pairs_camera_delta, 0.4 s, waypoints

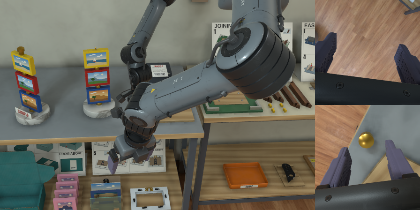R -71 57 1472, -4 82 57, -72 -42 56, 56. L -79 157 1012, -22 60 77, 85 -27 45, 94. Base. Camera 953, 4 -82 -57

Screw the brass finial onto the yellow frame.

R: position x=-5 y=+39 z=+20 rotation rx=-0.1 ry=+0.0 rz=+0.1 grip=-10 | L: position x=+0 y=+0 z=+0 | base forward=+0 left=+0 turn_left=+0.0
